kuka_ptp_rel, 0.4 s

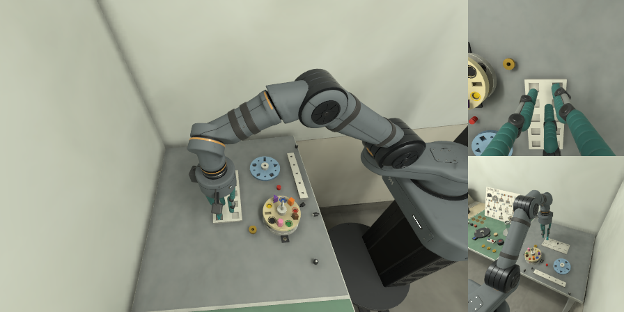R joints 15 -20 46 69 -22 77 30, 666 -6 88, 0 0 -100, 73 68 0, 30. Torso joints 748. Base. Camera 597 338 711, 3 -67 -74, -100 5 -9

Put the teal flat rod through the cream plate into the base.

PTP_REL {A1 -1.97, A2 4.09, A3 6.48, A4 -7.50, A5 -0.50, A6 1.39, A7 8.86}
